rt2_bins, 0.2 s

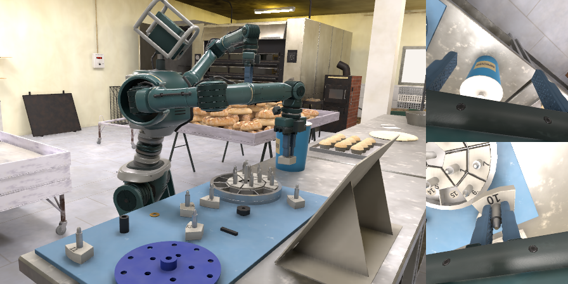R 548 -166 157, 0 0 -100, 63 77 0, 13. L 356 217 375, 0 0 -100, 0 100 0, 110. Base. Camera 540 -1359 436, -20 96 -21, 98 21 3

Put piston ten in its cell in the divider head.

0 92 134 129 129 128 119 255 128 128 128 128 128 128 0 128 128 128
